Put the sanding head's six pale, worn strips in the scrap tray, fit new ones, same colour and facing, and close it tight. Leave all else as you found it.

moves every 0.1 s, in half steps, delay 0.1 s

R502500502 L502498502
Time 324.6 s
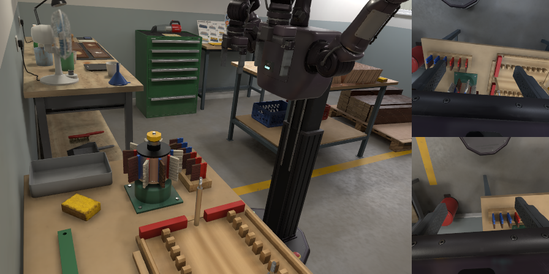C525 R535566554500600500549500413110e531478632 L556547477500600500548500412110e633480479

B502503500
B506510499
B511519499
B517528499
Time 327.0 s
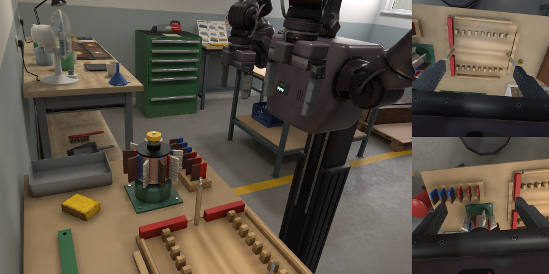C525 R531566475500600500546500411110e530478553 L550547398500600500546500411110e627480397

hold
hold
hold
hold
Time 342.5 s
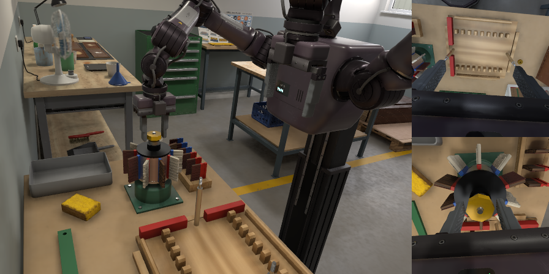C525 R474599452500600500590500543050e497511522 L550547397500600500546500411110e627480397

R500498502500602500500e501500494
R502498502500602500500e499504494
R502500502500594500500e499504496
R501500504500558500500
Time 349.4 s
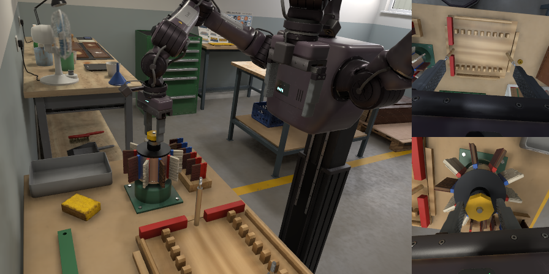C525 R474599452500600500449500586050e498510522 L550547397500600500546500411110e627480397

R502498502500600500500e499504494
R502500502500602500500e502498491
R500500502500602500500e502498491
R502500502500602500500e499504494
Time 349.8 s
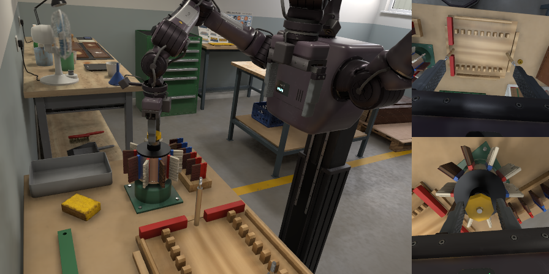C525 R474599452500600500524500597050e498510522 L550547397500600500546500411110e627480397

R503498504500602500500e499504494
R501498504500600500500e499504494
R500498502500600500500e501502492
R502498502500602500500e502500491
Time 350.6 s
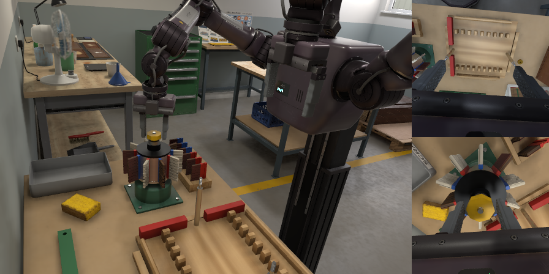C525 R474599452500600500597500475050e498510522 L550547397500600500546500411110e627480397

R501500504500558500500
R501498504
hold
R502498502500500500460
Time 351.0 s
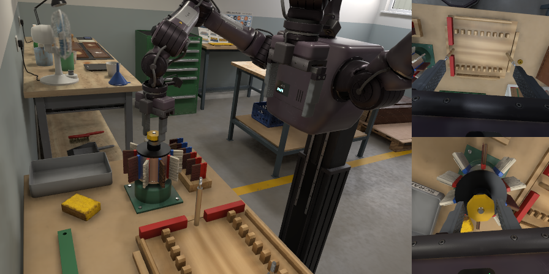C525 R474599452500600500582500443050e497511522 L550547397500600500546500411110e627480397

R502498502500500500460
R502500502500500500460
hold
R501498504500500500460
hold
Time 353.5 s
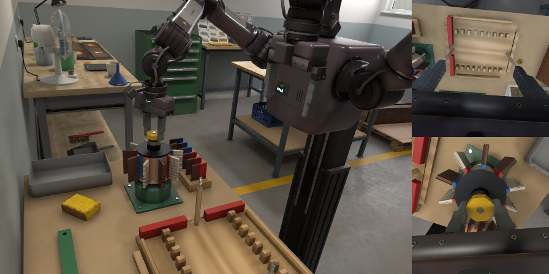C525 R474599452500600500411500545039e501504520 L550547397500600500546500411110e627480397

R503494506500398500500e497506494
R501494506500398500500e501502492
R501494506500398500500e501500494
R501494506500400500500e502498491
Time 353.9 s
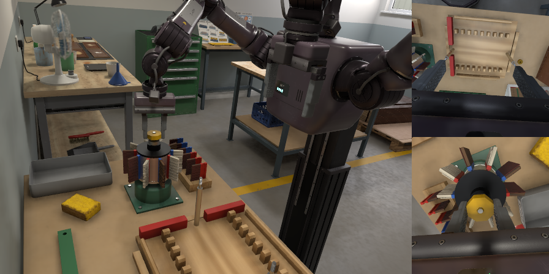C525 R474599452500600500409500459039e501504520 L550547397500600500546500411110e627480397

R501494506500400500500
R501494506500398500500
R501494506500400500500
R501494504500414500500
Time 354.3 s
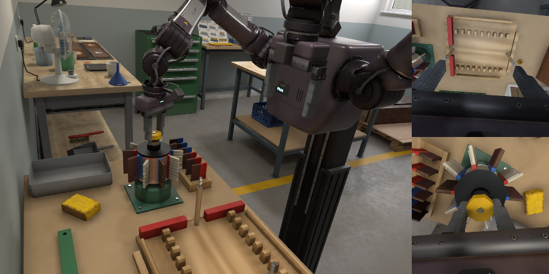C525 R474599452500600500455500411039e503501519 L550547397500600500546500411110e627480397

R501494504500426500500
R501494504500436500500e538466473
R501494504500462500500
R501494504500488500500e516488487
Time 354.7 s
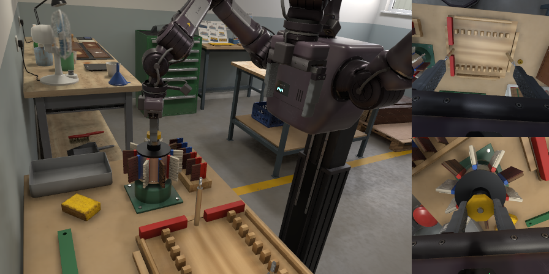C525 R474598452500600500516500401039e510495515 L550547397500600500546500411110e627480397

hold
hold
R501494504500500500511
hold
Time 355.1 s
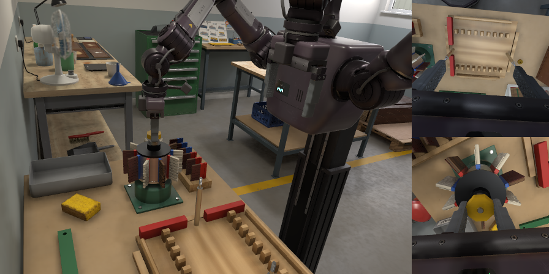C525 R474598452500600500518500402039e511494515 L550547397500600500546500411110e627480397

hold
hold
R501500504500508500500
R500500502500544500500
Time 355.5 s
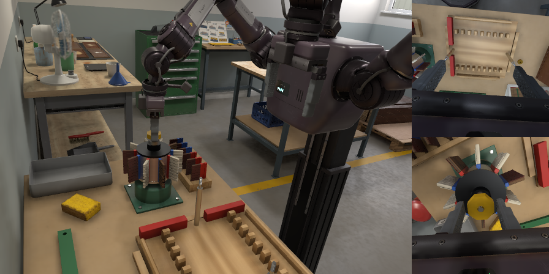C525 R474598452500600500518500402050e511493515 L550547397500600500546500411110e627480397

R502500502500582500500
R503500504500598500500e466536514
R501500504500600500500e455550518
R501500504500600500500
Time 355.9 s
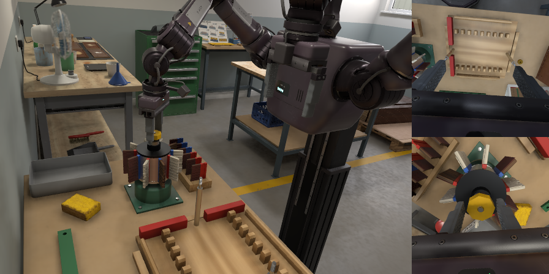C525 R474598452500600500457500410050e504501519 L550547397500600500546500411110e627480397

R501500504500602500500
R503500504500602500500
R502498502500600500500
R502498502500600500500
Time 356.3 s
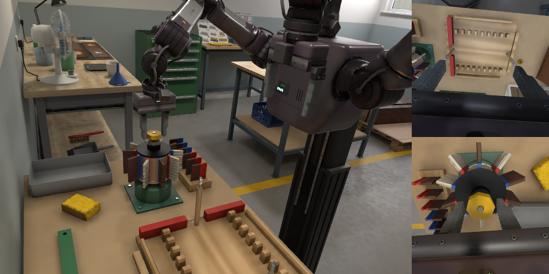C525 R474598452500600500406500467050e500507521 L550547397500600500546500411110e627479397

R502500502500602500500e491518498
R500500502500602500500
R500498502500600500500e495512495
R503500504502600500500e499506494
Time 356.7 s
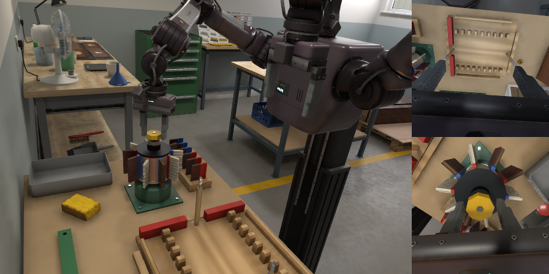C525 R474598452500600500410501543050e498510522 L550547397500600500546500411110e627480397

R502500502500600502500e499506494
R502498502500602502500e501500494
R503498504500602500500e499502494
R503500504500602500500e501500494
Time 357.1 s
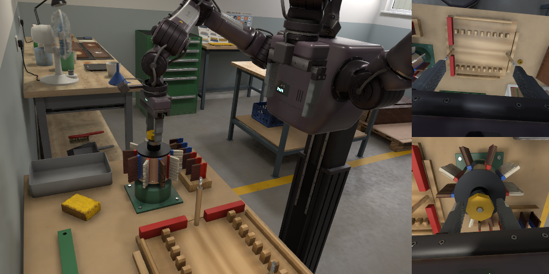C525 R474598452500600500457500590050e498510522 L550547397500600500546500411110e627480397

R501500504500602500500e501502494
R500498502500600500500e501502494
R500500502500600500500e499504496
R502500502500602500500e501500496
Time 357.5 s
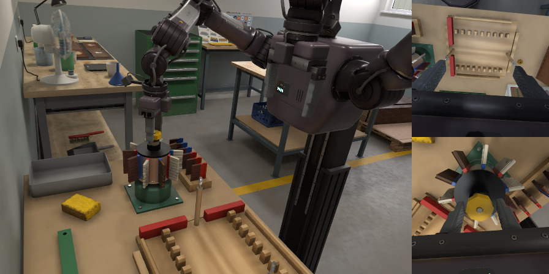C525 R474598452500600500534500594050e498510522 L550547397500600500546500411110e627480397

R502498502500602500500
R502498502500600500500e499504496
R501500504500594500500e503496495
R503498504500558500500
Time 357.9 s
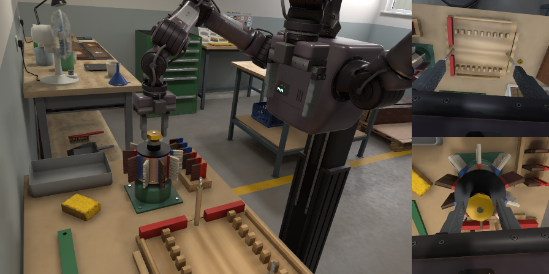C525 R474598452500600500590500543050e497511522 L550547397500600500546500411110e627480397

R502498502500520500500
hold
R500500502500498500460
R503500504500498500460
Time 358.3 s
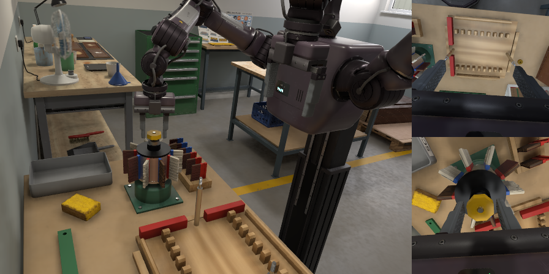C525 R474598452500600500598500518050e498510521 L550547397500600500546500411110e627480397

R503498504500500500460
hold
hold
R500500502500500500460
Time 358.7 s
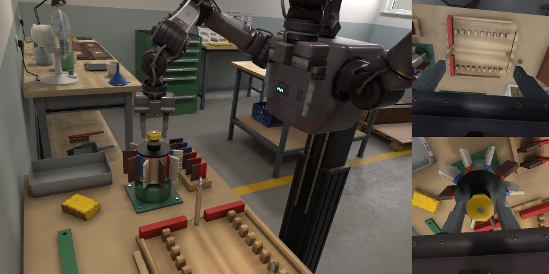C525 R474598452500600500598500518040e498510522 L550547397500600500546500411110e627480397

R502500502500492500490
R502500502500456500490
R502498502500418500490e511482492
R502498502498402500500
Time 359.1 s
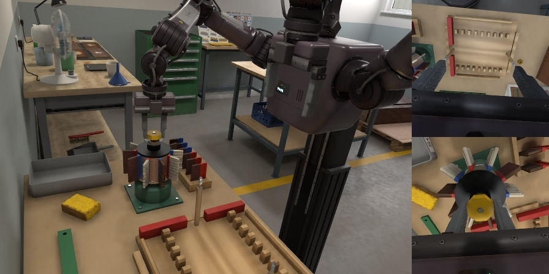C525 R474598452500600500591500541040e499508521 L550547397500600500546500411110e627480397

R503498504500398500500
R503498504500398500500
R503498504498398500500
R503498504500398500500e503498495
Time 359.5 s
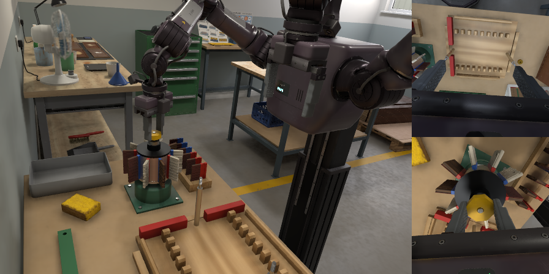C525 R474598452500600500536500593040e502504520 L550547397500600500546500411110e627480397

R505498503500400500500
R505498503500400498500e500504498
R503498504500398498500e494510499
R503498506500398500500e498504498
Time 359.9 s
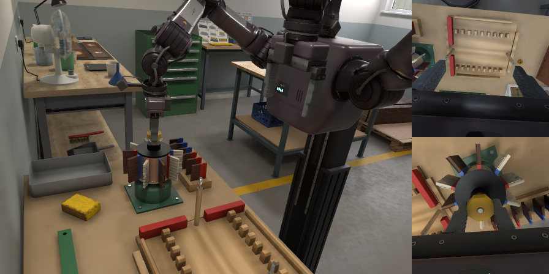C525 R474598452500600500460500591040e501504520 L550547397500600500546500411110e627480397

R503496506500400498500e498504498
R503496506500400498500
R503496506500398498500e501502496
R503496506500398498500e497508496
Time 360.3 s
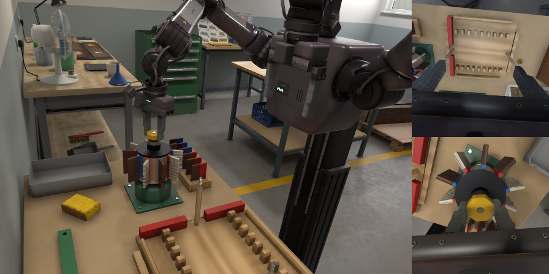C525 R474598452499600500411500545040e502504520 L550547397500600500546500411110e627480397

R503496506500400498500e499502494
R501496506500398500500e499502494
R501496506500398500500e501502494
R501496506502400500500e501502494
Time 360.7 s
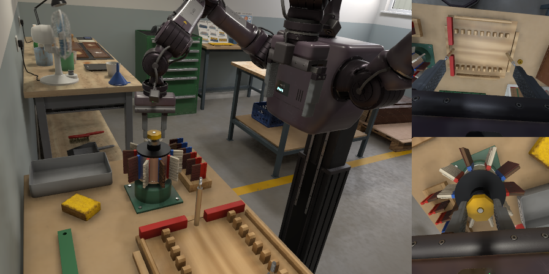C525 R474598452500600500409499459040e502504520 L550547397500600500546500411110e627480397

R501496506502400500500
R501496506500398500500
R501494506500400500500
R501494506502414500500
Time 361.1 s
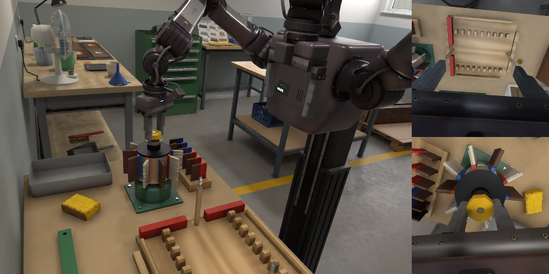C525 R474598452500600500464500407040e504501519 L550547397500600500546500411110e627480397

R501496504500426500500e525478479
R501496504500436500500e543462468
R501496504502462500500
hold
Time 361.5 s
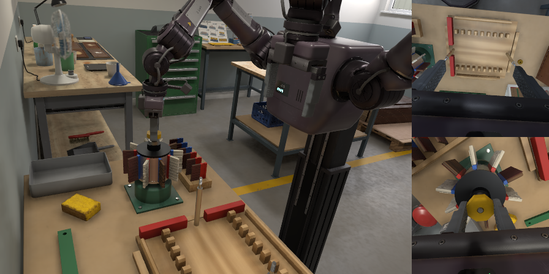C525 R474598452500600500516500401039e510494515 L550547397500600500546500411110e627480397

hold
hold
R501496504500500500511
hold
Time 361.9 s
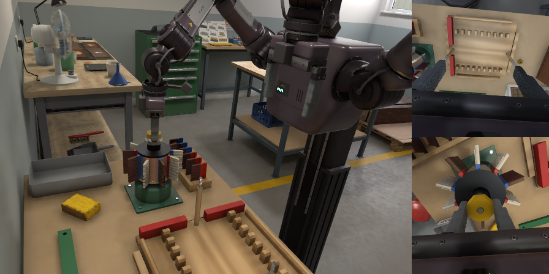C525 R474598452500600500518500402039e510494516 L550547397500600500546500411110e627480397

hold
hold
R501498504
hold
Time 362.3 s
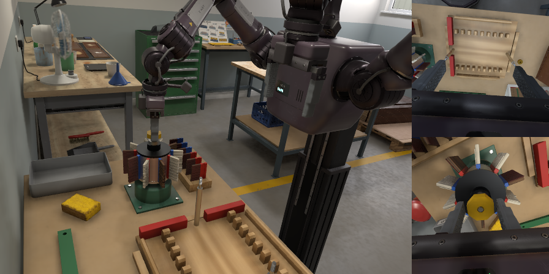C525 R474598452500600500518500402050e510494515 L550547397500600500546500411110e627480397

R502500502500508500500
R502500502500544500500
R500498502500582500500
R501500504500598500500
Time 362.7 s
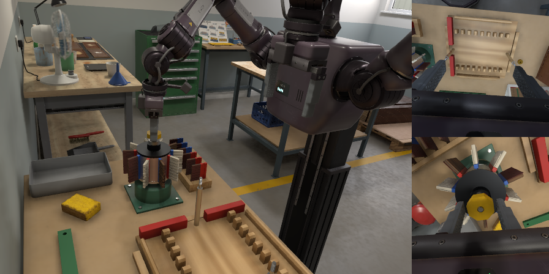C525 R474598452500600500495500400050e508496517 L550547397500600500546500411110e627480397

R501500504500600500500e462544515
R501498504500600500500
R501498504500602500500
R502500502500602500500
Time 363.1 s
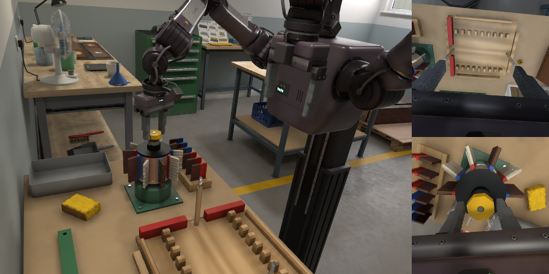C525 R474598452500600500426500433050e502504520 L550547397500600500546500411110e627480397

R502500502500600500500
R503498504500600500500
R503500504500602500500e489518498
R500500502500602500500
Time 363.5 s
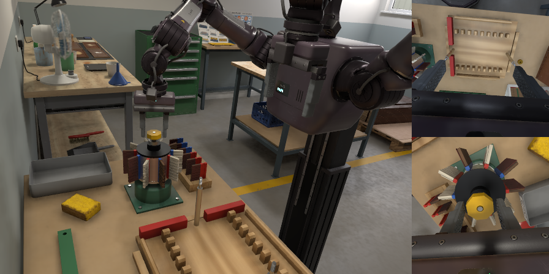C525 R474598452500600500400500505050e499508522 L550547397500600500546500411110e627480397

R502498502500600500500e495512495
R503500504500600500500e499504494
R502500502500602500500
R502498502500602500500e501500492
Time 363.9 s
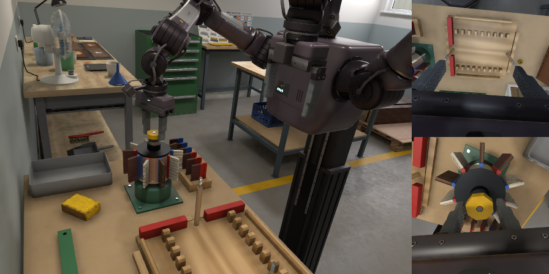C525 R474598452500600500426500567050e498510522 L550547397500600500546500411110e627480397

R501500504500600500500
R500498502500600500500e503498493
R501500504502602500500e504498489
R502498502500602500500e502498491
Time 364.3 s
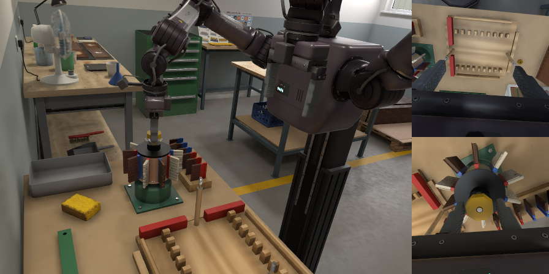C525 R474598452500600500495500600050e498510522 L550547397500600500546500411110e627480397

R502500502500602500500
R503498504500602500500e499504494
R501500504500600500500e501500494
R500498502500600500500e501500494
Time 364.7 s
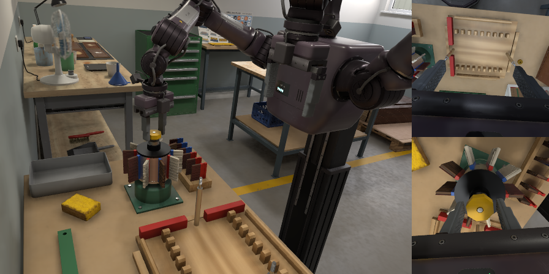C525 R474598452500600500574500567050e498510522 L550547397500600500546500411110e627480397

R502500502500594500500e501502494
R503500504500558500500
R503498504500520500500
hold
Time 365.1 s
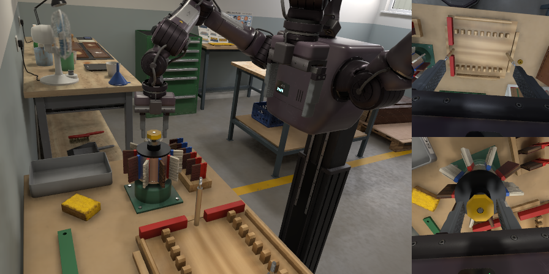C525 R474598452500600500598500518050e498510522 L550547397500600500546500411110e627480397

R500500502500500500460
R500500502500498500460
R502498502500498500460
hold
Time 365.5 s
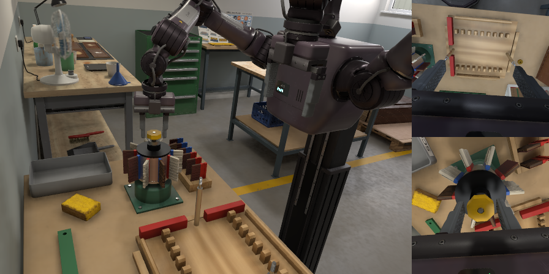C525 R474598452500600500598500518050e498510522 L550547397500600500546500411110e627480397

hold
R501500504500500500460
R501500504500494500500
R503500504500458500500
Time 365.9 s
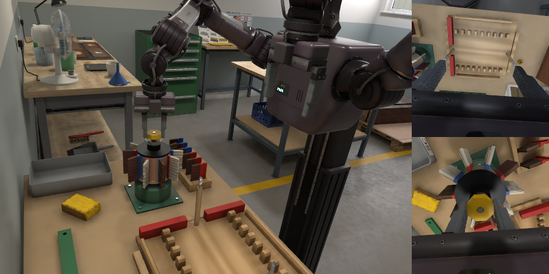C525 R474598452500600500598500519040e498510522 L550547397500600500546500411110e627480397

R503498504500418500500e512480490
R503498504500400500500
R503498504500398500500
R503498504500398500500
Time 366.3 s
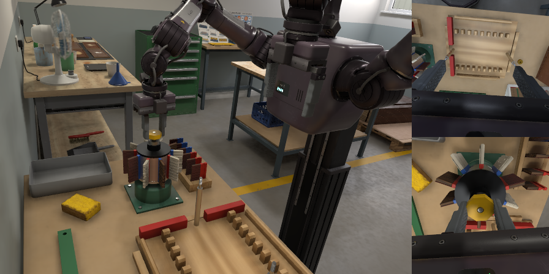C525 R474598452500600500569500572039e500506520 L550547397500600500546500411110e627480397

R503498504500398500500e509490492
R503498504500398500500e501500496
R503496504500398500500e499502496
R503496504500398500500e499502496
